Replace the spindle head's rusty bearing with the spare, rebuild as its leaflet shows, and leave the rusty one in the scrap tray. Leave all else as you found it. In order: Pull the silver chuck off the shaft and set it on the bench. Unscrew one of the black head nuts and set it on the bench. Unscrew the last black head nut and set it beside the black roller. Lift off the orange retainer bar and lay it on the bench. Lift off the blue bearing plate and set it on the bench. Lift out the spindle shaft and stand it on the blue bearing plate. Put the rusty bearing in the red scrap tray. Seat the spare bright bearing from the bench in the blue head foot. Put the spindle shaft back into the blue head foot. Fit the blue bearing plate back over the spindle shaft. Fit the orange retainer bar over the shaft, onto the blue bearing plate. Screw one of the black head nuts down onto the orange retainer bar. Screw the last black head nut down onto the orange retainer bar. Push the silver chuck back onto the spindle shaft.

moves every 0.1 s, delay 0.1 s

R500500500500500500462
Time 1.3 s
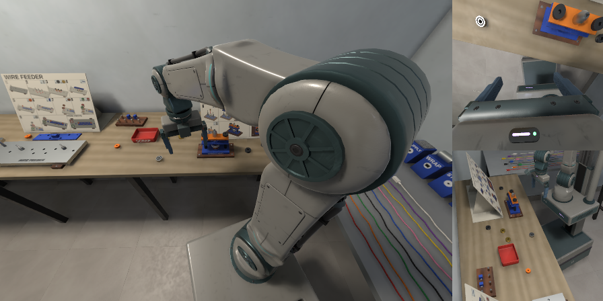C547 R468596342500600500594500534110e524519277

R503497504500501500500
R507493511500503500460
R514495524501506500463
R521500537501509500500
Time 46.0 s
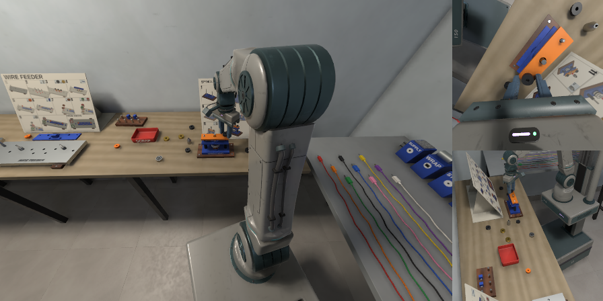C547 R500612379500600499436500577034e519522299

R499500499500559499500
R501500500500560500500
R500500500500560500500
R500500500500559500500
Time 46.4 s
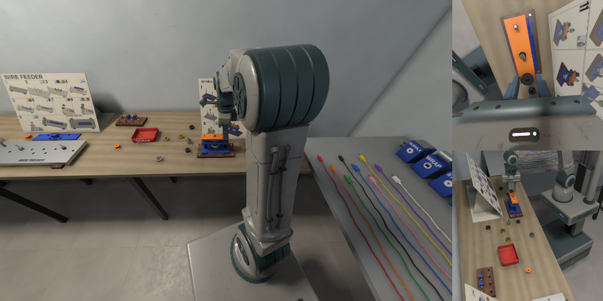C547 R500612379500600500519500598034e517522298

R500500500500559500500
R500500500500560500500
R500500500500560500500
R500500500500559500500
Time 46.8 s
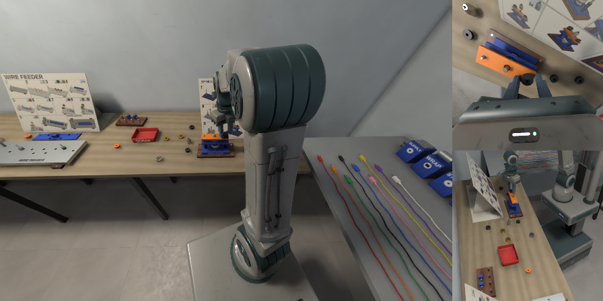C547 R500612379500600500588500547034e516522298

R500500500500559500500
R500500500500559500500
R500500500500560500500
R500500500500560501500
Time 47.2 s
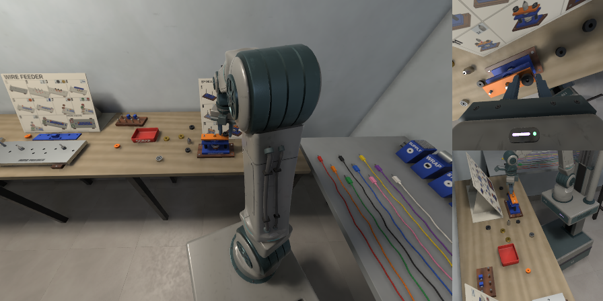C547 R500612379501600499592499461034e515522298

R500500500500559501500
R501500500500559500500
R500500500500559500500
R499500500500560500500
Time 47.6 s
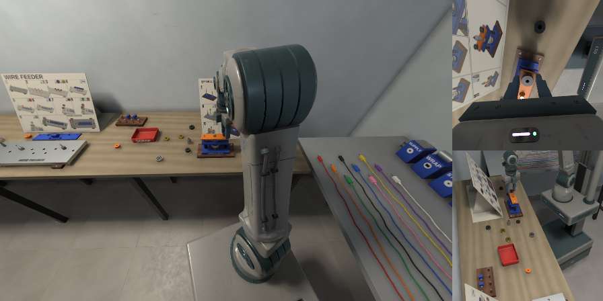C547 R500612379500600499528499404034e514523298

R500500500500560500500
R500500500500559500500e493501498
R500500500500555500466
R500499500500534500500
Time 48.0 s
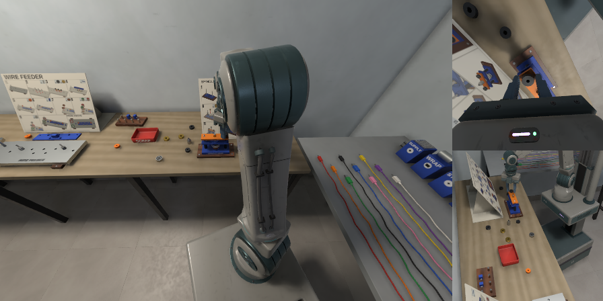C547 R500612379500600499443499418031e512523297

R500499500500507500500
R500499500500476500500
R500499500500452500500
R500499500500442500500
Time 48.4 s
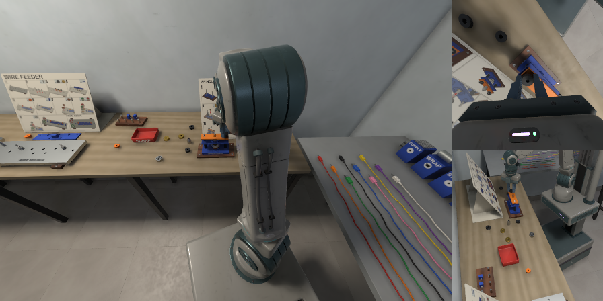C547 R500612379500600499448499414024e512523297

R500499500500441500500
R500499500500441500500
R500499500500440500500
R500499500500440500500
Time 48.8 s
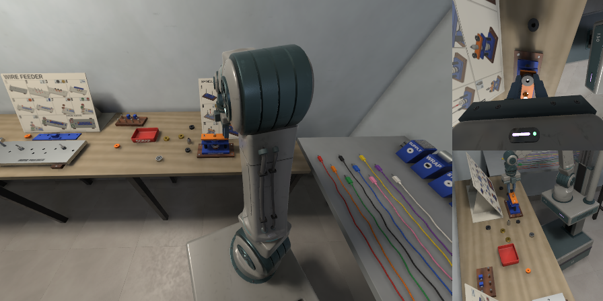C547 R500612379500600499533499406024e513523297

R500499500500440500500
R500499500500441500500
R500499500500441500500
R501499500500440500500
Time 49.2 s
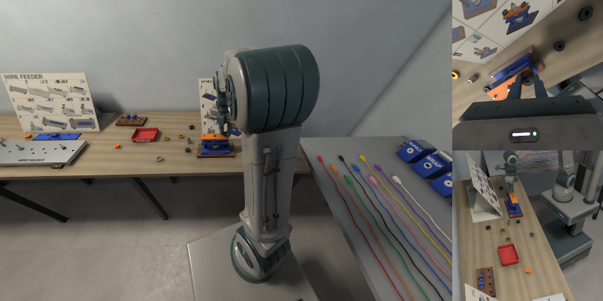C547 R500612379500600499594499467024e515523298

R501499500500440500500
R501499500500441500500
R501499500500441500500
R501499500500440500500
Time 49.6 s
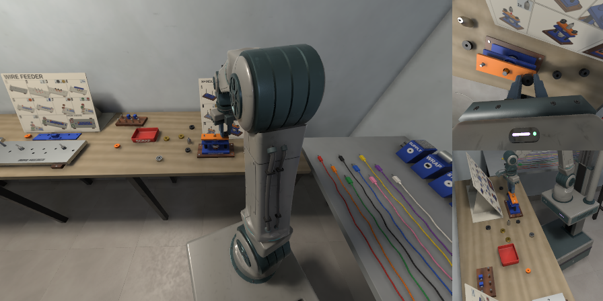C547 R500612379500600500585500552024e516522298

R501499500500440500500
R501499500500441500500
R501499500500441500500
R501499500500441500500
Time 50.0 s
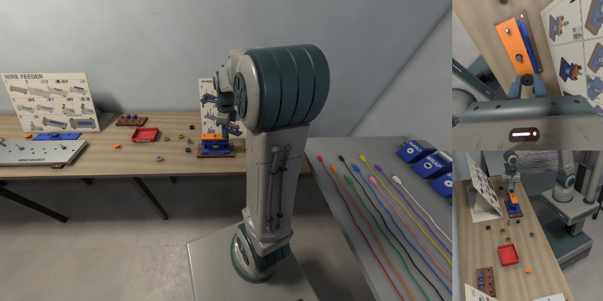C547 R500612379500600500513500599024e518522298

R501499500500441500500
R501499500500440500500
R501499500500440500500
R501499500500441499500
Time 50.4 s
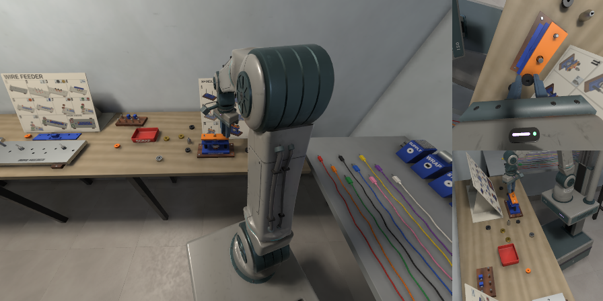C547 R500612379500600500431500572024e519522298

R501499500500445499500
R501499500500465500500
R501499500500487500500
hold
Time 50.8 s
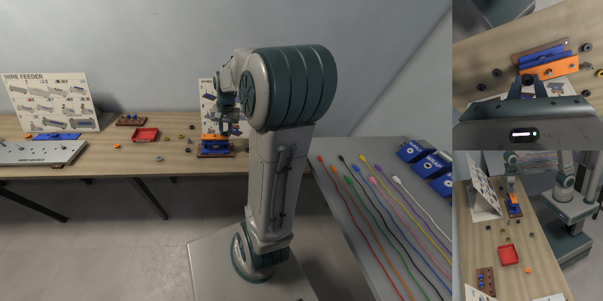C547 R500612379500600499401500517024e520522298

hold
R501499500500501500510
R501499500500506500500
R501499500500527500500
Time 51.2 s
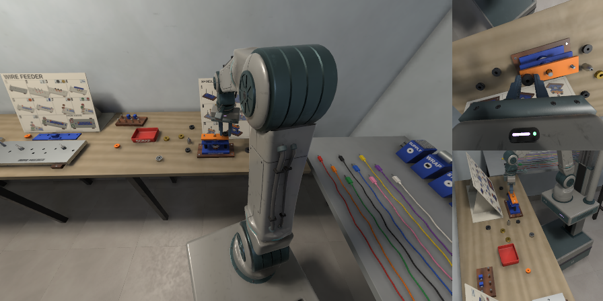C547 R500612379500600500401500517034e520522298

R499500500500548500500
R499500500500558500500
R500500500500559500500
R500500500500559500500
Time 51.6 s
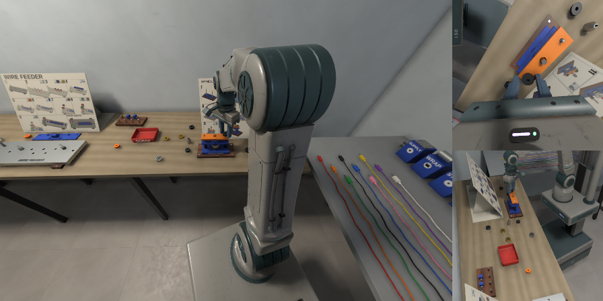C547 R500612379500600500436500576034e519522298

R500500500500560500500
R500500500500560500500
R500500500500559500500
R500500500500559500500
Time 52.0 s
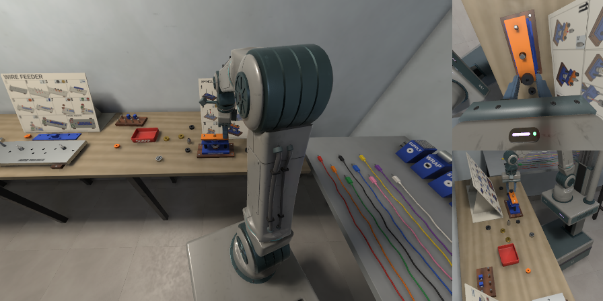C547 R500612379500600500519500598034e518522298

R500500500500560500500
R500500500500560500500e494500500
R500500500500559501500
R499500500500559501500
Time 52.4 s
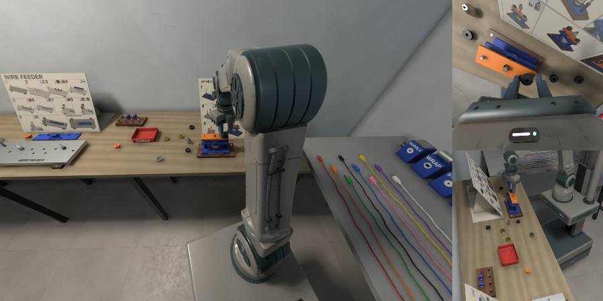C547 R500612379501600500588500547034e517522298

R501500500500560500500
R500500500500559500500
R500500500500559500500
R500500500500560500500
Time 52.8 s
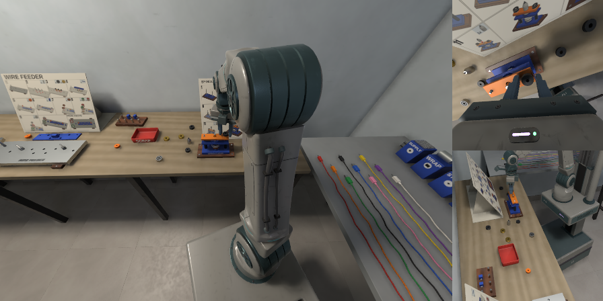C547 R500612379500600500592500461034e515522297

R500500500500560500500
R500500500500559501500
R500500500500559501500
R500500500500559500500
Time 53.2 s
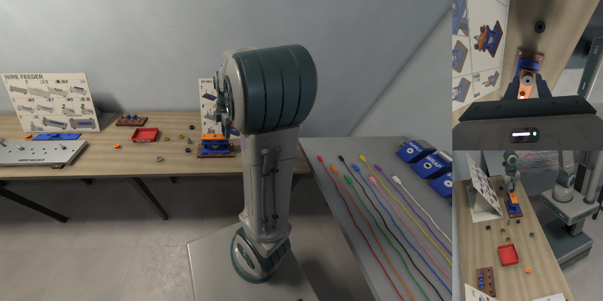C547 R500612379500600500528500404034e514523297

R500500500500559500500
R500500500500560500500
R500500500500556500466
R500500500500534500500
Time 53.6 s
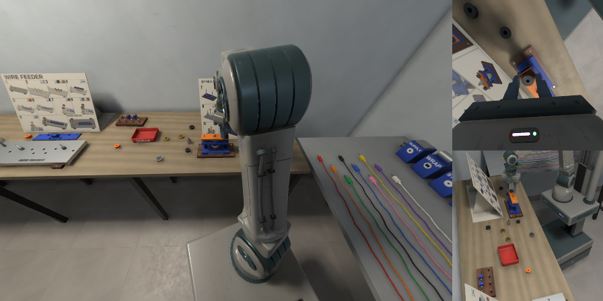C547 R500612379500600499443499418033e513523297

R501500500500506500500
R501500500500476500500
R501499500500453500500
R500499500500442500500
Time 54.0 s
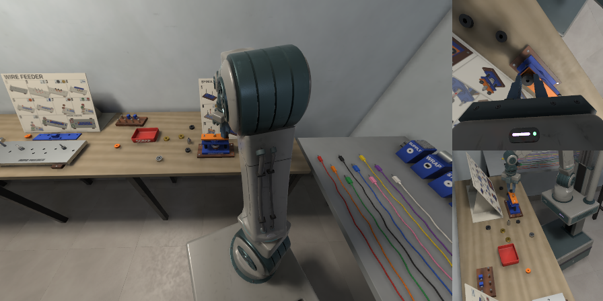C547 R500612379500600499448499414024e513523297

R500499500501440500500
R500499500501440500500
R500499500500441500500
R500499500500441500500
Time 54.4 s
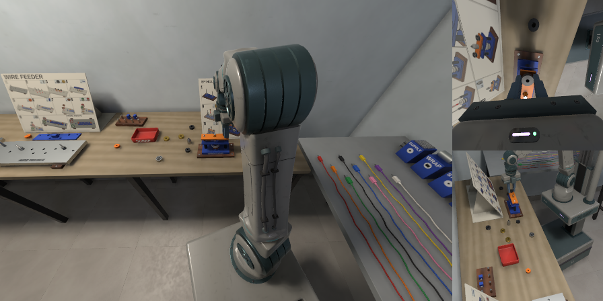C547 R500612379500600499534499406024e514523297

R501499500500440500500
R501499500500440500500
R501499500500441500500
R501499500500441500500
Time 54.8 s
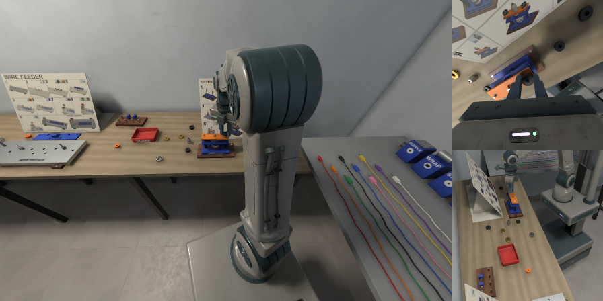C547 R500612379500600499594499467024e516522298

R501499500500441500500
R501499500500440500500
R501499500500440500500
R501499500500441500500
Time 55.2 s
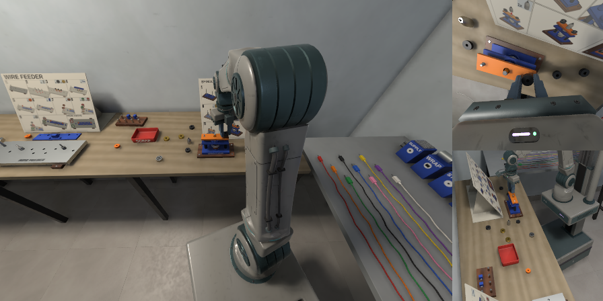C547 R500612379500600499585500553024e517522298

R501499500500441500500
R501499500500440500500
R501499500500440500500
R501499500500441500500
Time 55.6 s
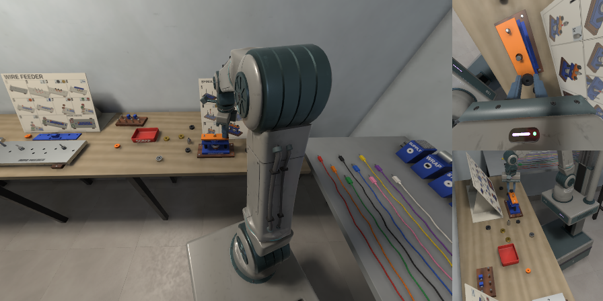C547 R500612379500600499512501599024e518522298

R501499500500441500500
R501499500500440500500
R501499500500440500500
R501499500500441500500
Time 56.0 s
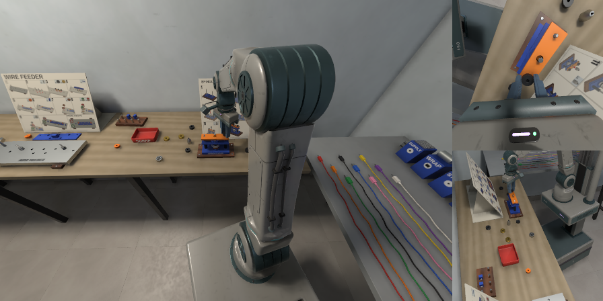C547 R500612379500600499431501572024e519522298

R501499500500445500500e498500499
R501499500500465500500
R501499500500487500500
hold
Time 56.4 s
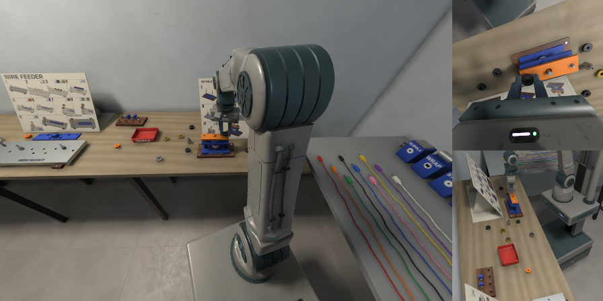C547 R500612379500600499401500516024e519522298

hold
R501499500500501500510
R501499500500506500500
R501499500500527500500
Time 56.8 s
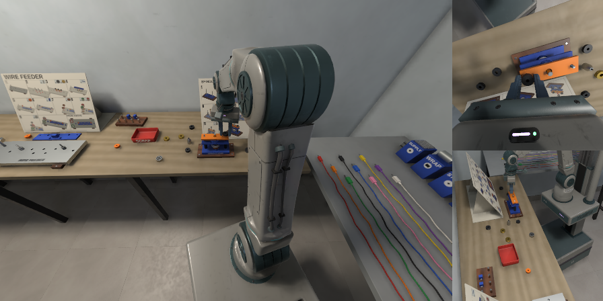C547 R500612379500600499401500517034e519522298

R499500500500548500500
R499501500500557500500
R500500500500559500500
R500500500500560500500
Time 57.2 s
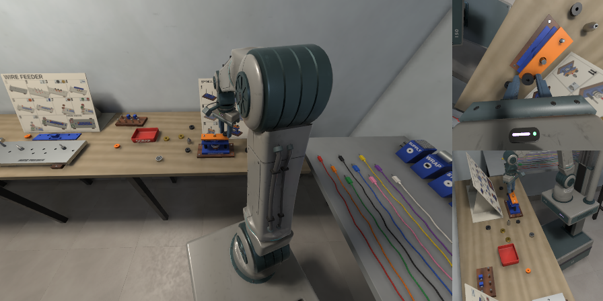C547 R500612379500600499435501576034e518522298

R500500500500560500500
R500500500500559500500
R500500500500559500500
R499500500500560500500
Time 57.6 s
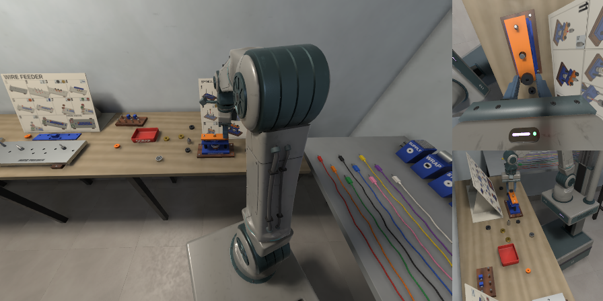C547 R500612379500600500519500598034e518522298

R500500500500560500500
R500500500500559500500
R500500500500559500500
R500500500500559500500
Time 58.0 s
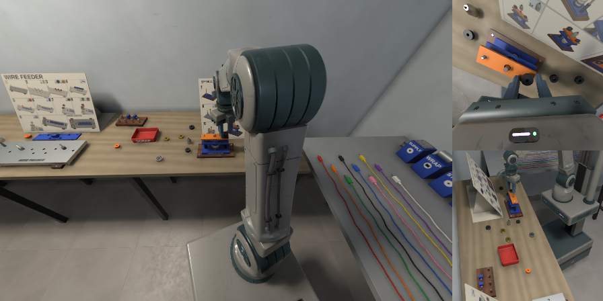C547 R500612379500600500588500547034e517522298

R500500500500560500500
R500500500500560500500
R500500500500559500500
R500500500500559500500
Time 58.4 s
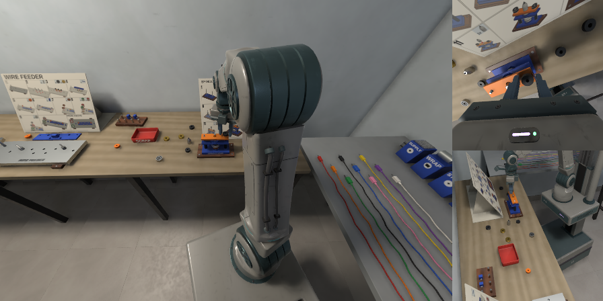C547 R500612379501600500592499461034e515522298

R500500500500559500500
R500500500500560500500
R500500499500560500500
R501500500501559500500
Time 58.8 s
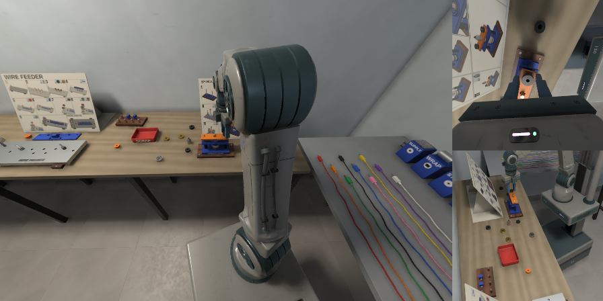C547 R500612379501600499527499404034e514523298

R500500500501559500500
R500500500500559500500
R500500500500555500466e493501499
R500500500500534500500
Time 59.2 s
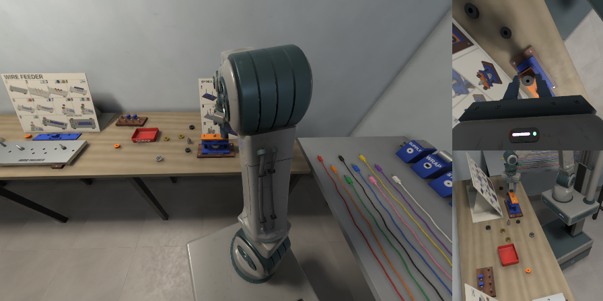C547 R500612379501600499444500417034e513523297

R500500500500507500500
R500499500500476500500
R500499500500452500500
R500499500500442500500
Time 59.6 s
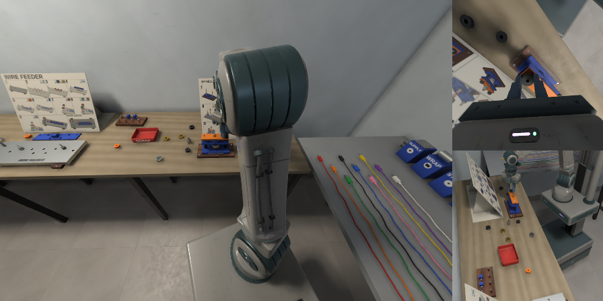C547 R500612379501600499448500414024e512523297

R500499500500441500500
R500499500500441500500
R500499500500440500500
R500499500500440500500
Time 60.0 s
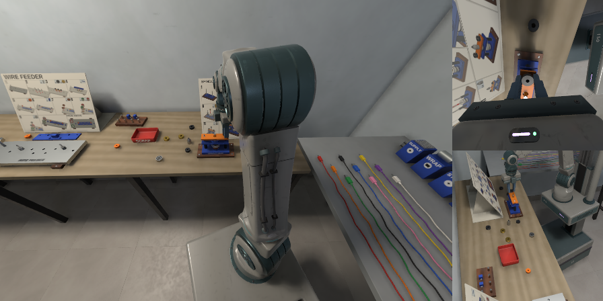C547 R500612379501600500534500406024e514523297

R500499500500441500500
R500499500500441500500
R500499500500440500500
R500499500499440500500
